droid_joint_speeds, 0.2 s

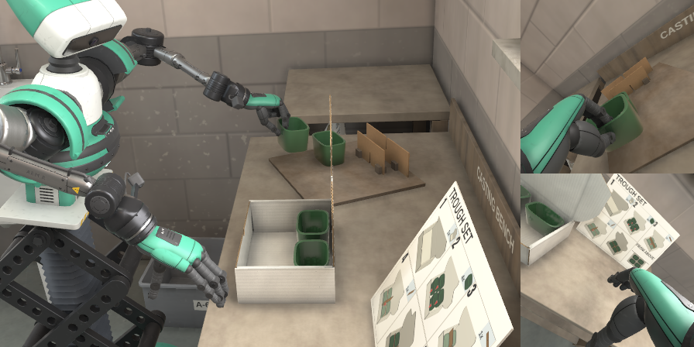R joints 42 127 -52 122 110 -28 2, 385 -474 164, 0 0 -100, 100 0 0, 96, tips 15 -12 123, 21 106 124, 4 106 125, -13 107 122, -28 104 102. L joints 72 85 -77 134 22 -71 87, 490 334 127, 31 13 -94, -87 -37 -33, 0, tips 15 -40 123, 24 -53 125, 6 -54 125, -10 -42 56, -22 -41 51. Torso joints 230. Base. Camera 634 -1414 832, -11 90 -43, 99 9 -6

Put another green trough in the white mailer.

[0.01, 0.00, 0.01, -0.01, 0.01, -0.02, -0.01, 0.00, 0.000, 0.000, 0.000, 0.000, 0.000, 0.000, 0.000, 0.000, 0.000, 0.000, 0.000, 0.000, 0.000, 0.000, 0.000, 0.86, -0.33, -0.40, -0.02, 0.40, -0.32, -0.22, 1.00, 0.000, 0.000, 0.000, 0.000, 0.000, 0.000, 0.000, 0.000, 0.000, 0.000, 0.000, 0.000, 0.000, 0.000, 0.000, -0.006, 0.000, 0.000, 0.00]
